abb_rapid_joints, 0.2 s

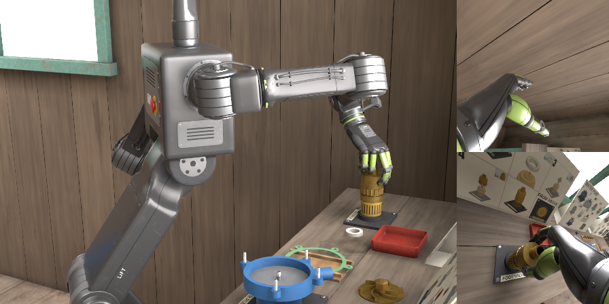R joints 95 13 -110 91 77 -103 153, 480 -99 121, 1 1 -100, 27 -96 -1, 52, tips 15 13 125, 24 79 126, 7 79 126, -10 40 66, -21 39 59. L joints -27 14 70 124 96 -56 57, 299 481 265, 81 -58 11, -59 -77 25, 96, tips 15 12 123, 21 -106 124, 4 -106 125, -13 -107 122, -28 -104 102. Torso joints 433. Base. Camera -317 -1534 641, 26 93 -27, 96 -28 -2
T_ROB_R: MoveAbsJ [95.1,12.8,-110.3,91.5,77.3,-103.1,152.7], vmax, fine, tool0;
T_ROB_R: g_MoveTo 51.6;
T_ROB_R: Set_thumb [15.0,12.5,124.7];
T_ROB_R: Set_index [24.0,78.9,125.9];
T_ROB_R: Set_middle [6.6,79.4,126.0];
T_ROB_R: Set_ring [-9.9,40.4,65.9];
T_ROB_R: Set_little [-21.0,38.9,59.5];
T_ROB_L: MoveAbsJ [-27.1,13.9,69.6,124.3,96.1,-56.2,57.3], vmax, fine, tool0;
T_ROB_L: g_MoveTo 96.0;
T_ROB_L: Set_thumb [15.0,12.0,123.1];
T_ROB_L: Set_index [21.1,-105.6,124.2];
T_ROB_L: Set_middle [4.0,-106.2,125.3];
T_ROB_L: Set_ring [-12.6,-106.9,121.5];
T_ROB_L: Set_little [-28.1,-104.4,102.2];
Set_torso [432.8];
Set_base [0.0,0.0,0.0];

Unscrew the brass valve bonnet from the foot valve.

T_ROB_R: MoveAbsJ [96.4,13.3,-111.5,94.0,75.9,-101.1,149.8], vmax, fine, tool0;
T_ROB_R: g_MoveTo 34.0;
T_ROB_R: Set_thumb [17.0,45.5,116.7];
T_ROB_R: Set_index [22.0,62.9,122.9];
T_ROB_R: Set_middle [5.6,65.4,121.0];
T_ROB_R: Set_ring [-9.9,40.4,62.9];
T_ROB_R: Set_little [-21.0,38.9,56.5];
T_ROB_L: MoveAbsJ [-27.1,14.1,69.7,124.4,96.1,-56.2,57.6], vmax, fine, tool0;
Set_torso [431.5];
Set_base [0.0,-0.1,0.0];
